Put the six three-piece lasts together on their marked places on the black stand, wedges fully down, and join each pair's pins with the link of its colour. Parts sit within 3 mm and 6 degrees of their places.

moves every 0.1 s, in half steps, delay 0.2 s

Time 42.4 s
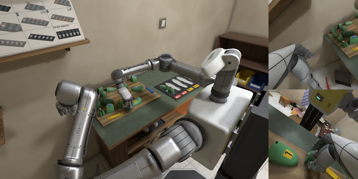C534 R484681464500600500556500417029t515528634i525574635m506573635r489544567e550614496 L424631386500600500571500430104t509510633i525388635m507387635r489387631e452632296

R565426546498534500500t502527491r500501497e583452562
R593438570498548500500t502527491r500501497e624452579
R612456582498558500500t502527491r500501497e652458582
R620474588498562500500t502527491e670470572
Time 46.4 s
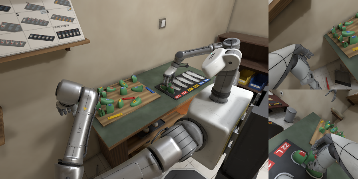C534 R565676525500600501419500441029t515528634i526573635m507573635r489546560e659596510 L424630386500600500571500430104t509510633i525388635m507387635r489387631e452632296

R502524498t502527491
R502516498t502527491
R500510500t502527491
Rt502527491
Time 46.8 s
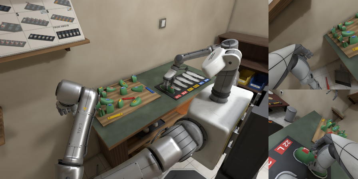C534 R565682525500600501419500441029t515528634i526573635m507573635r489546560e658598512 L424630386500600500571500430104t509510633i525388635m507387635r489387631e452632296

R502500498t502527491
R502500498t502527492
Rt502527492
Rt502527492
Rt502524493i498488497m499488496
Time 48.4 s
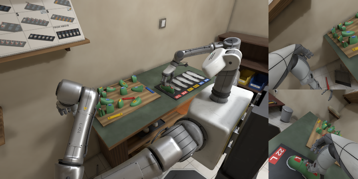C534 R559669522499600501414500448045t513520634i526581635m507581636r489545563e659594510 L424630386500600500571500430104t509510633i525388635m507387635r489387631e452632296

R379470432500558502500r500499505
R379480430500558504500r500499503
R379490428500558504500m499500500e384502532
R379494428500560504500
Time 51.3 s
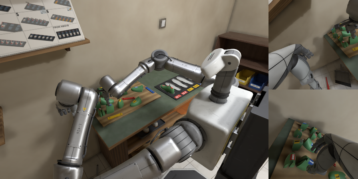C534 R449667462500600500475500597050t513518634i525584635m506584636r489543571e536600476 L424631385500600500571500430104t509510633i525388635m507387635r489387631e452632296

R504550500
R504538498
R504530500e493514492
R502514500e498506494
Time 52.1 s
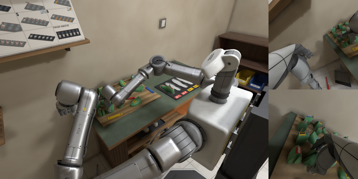C534 R449682462500600500475500597050t513518634i525584635m506584636r489543571e534609475 L424631385500600500571500430104t509510633i525388635m507387635r489387631e451632296

hold
Rt501504500i500497500m500496500
Rt501505500i500495500m500494500
Rt501505500
Rt501505500i500495500m500494500
Rt500500499i500495500m500494500
Rt500501500i500499500m500499500
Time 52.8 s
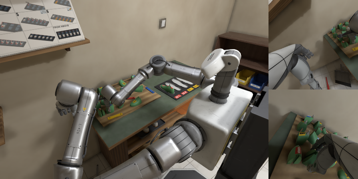C534 R449682462500600500475500597041t514521634i525579635m506579636r489543571e534609475 L424631385500600500571500430104t509510633i525388635m507387635r489387631e451632296

Rt501511498i500497499m500496498r500500499
Rt502523495i499493498m500493496r500500497
Rt503528492i499488497m500488495
Rt502526493r500500497
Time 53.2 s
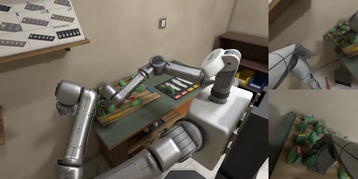C534 R449682462500600500475500597039t514521634i525578635m506576636r489543571e534609475 L424631385500600500571500430104t509510633i525388635m507387635r489387631e451632296

R504486500t502525493i499487497m500487496r500500497
R504466502t502525493m499487496r500500497
R519438509500502500500t502525493r500500497
R544412523500508500500t502525493r500501497
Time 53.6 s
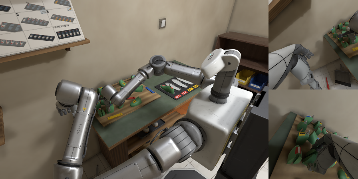C534 R449681462500600500475500597036t514524634i526577635m507576635r489543567e534608475 L424631386500600500571500430104t509510633i525388635m507387635r489387631e451632296

R577410543500514500500t502525493r500501497e550438555
R609430561500520500500t502525493r500501497e569444573
R627460571500522498500t502525493r500501498e582458580
R636482577498524496500t502525493e590474582
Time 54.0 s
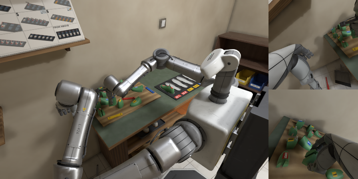C534 R457666466499600500480499598036t514524634i526577635m507576635r489544563e541598483 L424631385500600500571500429104t509510633i525388635m507387635r489387631e451632296

R636494579498524496500t502525493r500502499e594482576
R636498577500526498500t502525493e599490571
R638498577500526498500t502525493e605488563
R640500576500526496500t502525493
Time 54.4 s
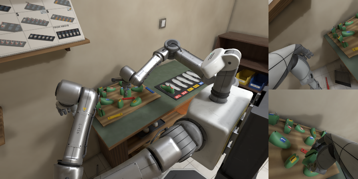C534 R483661481499600500496500600036t514524634i526577635m507576635r489546561e560591500 L424631386500600500571500430104t509510633i525388635m507387635r489387631e452632296

R638500577500526496500t502525493
R638500577500526496500t502525493
R638500577500524496500t502525493e625494533
R640500578500524498500t502525493e630494523
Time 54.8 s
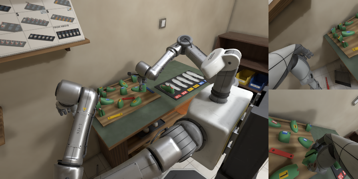C534 R511661497499600500513500599036t514524634i526577635m507576635r489547560e584589513 L424631385500600500571500429104t509510633i525388635m507387635r489387631e452632296

R638498577500526498500t502525493
R638498577500526498500t502525493
R638500577500526498500t502525493
R638500577500526498500t502525493
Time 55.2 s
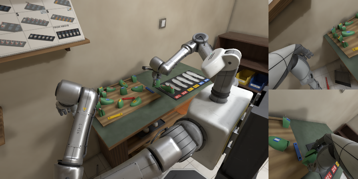C534 R538661513499600500530500595036t514524634i526577635m507576635r489547560e612588518 L424631386500600500571500429104t509510633i525388635m507387635r489387631e452632296

R638500577500526498500t502525493e629504475
R638498575500524498500t502525493e622502465
R636498575502524498500t502525493e613506460
R638500575502524498500t502525493e605506455
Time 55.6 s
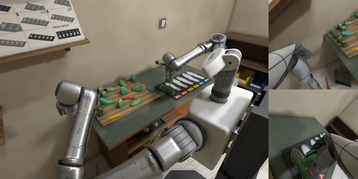C534 R566661529499600499547501588036t514524634i526577635m507576635r489547560e641590516 L424631386500600500571500429104t509510633i525388635m507387635r489387631e452632296

R636504575502524498500t502525493
R636506575500526498500t502525493
R634512575502526500500t502525493
R634518575502524500500t502525493
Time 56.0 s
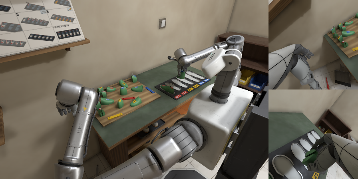C534 R594661544500600499561501579036t514524634i526577635m507576635r489547560e664591506 L424630386500600500571500430104t509510633i525388635m507387635r489387631e452632296

R627532569502522500500t502525493
R617552564502522498500t502525493
R590560548502516498500t502525493
R550556527502510500500t502525493
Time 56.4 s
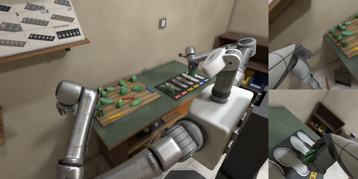C534 R621666560499600499574501567036t514524634i526577635m507576635r489547560e677593497 L424630386500600500571500430104t509510633i525388635m507387635r489387631e452632296

R521538511t502525493
R504518502t502525493
Rt502525493
Rt502525493
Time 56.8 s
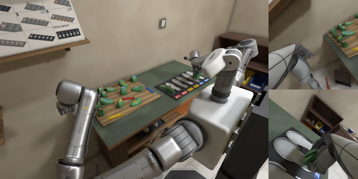C534 R634677567499600499579501561036t514524634i526577635m507576635r489547560e678594497 L424630386500600500571500430104t509510633i525388635m507387635r489387631e452632296

Rt502525493
Rt502525493
Rt502525493
R498498496t502525493
Rt502525493
Rt501525493
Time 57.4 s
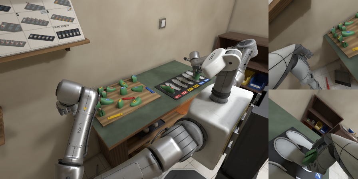C534 R634678567500600500579500561036t514524634i526577635m507576635r489547560e678594497 L424630386500600500571500430104t509510633i525388635m507387635r489387631e452632296

Rt501525493
Rt501525493
Rt501525493
R502508498500500498500t501525493
R502518496t501525493
R502520496502500498500t501525493
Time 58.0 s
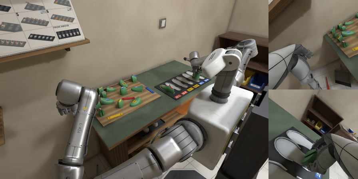C534 R633678567500600500579500561036t514524634i526577635m507576635r489547560e678594497 L424630386500600500571500430104t509510633i525388635m507387635r489387631e452632296

R500514498t501525493
R502510498t501525493
R502506498t501525493
Rt501525493
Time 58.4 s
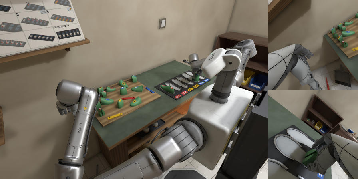C534 R633682566501600500579499561036t514524634i526577635m507576635r489547560e677595499 L424630386500600500571500430104t509510633i525388635m507387635r489387631e452632296

Rt501525493
R500498498t501525493
Rt501525493
Rt501525493
Rt501519496i499490498m500490497
R500500498t500507499i500497499m500497499
Rt500499500i500501500m500501500
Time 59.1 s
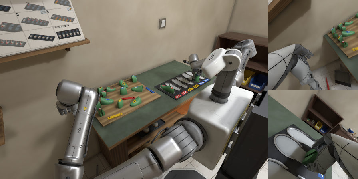C534 R634683566501600501579499561036t514524634i526577635m507576635r489547560e677595499 L424630386500600500571500430104t509510633i525388635m507387635r489387631e452632296

hold
R500496498t500499500i500501500
R502478498m500501500
R498454496t500497500i500503500m500503500
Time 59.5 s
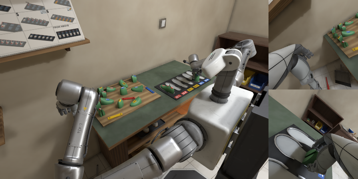C534 R633683566501600500579499561040t514522634i526579635m507578635r489547560e676595499 L424630386500600500571500430104t509510633i525388635m507387635r489387631e452632296

R473424488500496500500t499494500i500506500m500507500r500499503
R444410476500490500500t499491500i500509500m500510500r500499505
R407418460500484500500t499491500i500509500m500510500r500499506
R380440450498480500500m500506500r500499506e452488533
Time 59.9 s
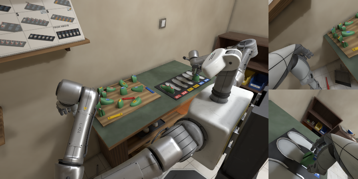C534 R630672565501600501578499562049t513518634i526584635m507583636r489546562e678594497 L424630386500600500571500430104t509510633i525388635m507387635r489387631e452632296

R366462445498478500500r500499505
R362474444498476500500r500498504
R359486440498476500500
R359492440500476500500
